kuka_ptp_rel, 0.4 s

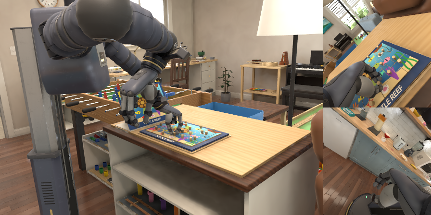R joints 104 62 -112 137 -70 108 39, 266 -295 254, 0 0 -100, -81 -59 0, 19, tips 15 30 124, 24 64 125, 6 64 126, -10 41 66, -22 39 59. L joints 38 45 -87 127 6 -98 109, 372 169 50, 0 -1 -100, -89 -45 1, 9, tips 15 -34 125, 24 -58 125, 6 -59 125, -10 -40 64, -21 -39 57. Torso joints 817. Base. Camera 328 -1005 473, 0 97 -25, 100 -1 -5

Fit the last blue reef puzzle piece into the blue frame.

R: PTP_REL {A1 0.04, A2 -0.07, A3 0.04, A4 0.07, A5 0.11, A6 -0.01, A7 0.14}
R: GRIP(18.9)
L: PTP_REL {A1 6.53, A2 6.54, A3 2.16, A4 9.08, A5 6.99, A6 0.98, A7 -7.09}
L: GRIP(42.5)
L: SET_thumb({thumb_x 0.0, thumb_y 17.8, thumb_z -0.6})
L: SET_index({index_x -0.1, index_y -18.4, index_z -0.6})
L: SET_middle({middle_x 0.0, middle_y -18.0, middle_z -0.6})
L: SET_ring({ring_x 0.1, ring_y 0.1, ring_z 1.5})
L: SET_little({little_x -0.3, little_y 0.0, little_z 2.2})
